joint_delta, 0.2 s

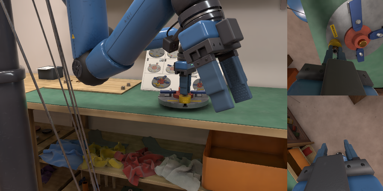R joints 72 -4 136 0 -104 0, 195 -574 226, 14 -43 -89, -95 -31 0, 57. L joints -30 25 73 0 -99 147, 521 -37 82, 0 0 -100, 89 45 0, 18. Torso joints 801. Base. Camera -117 -852 337, 46 85 -26, 88 -48 -1

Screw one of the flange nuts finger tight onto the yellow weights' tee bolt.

L502500501501499233482 B500500500
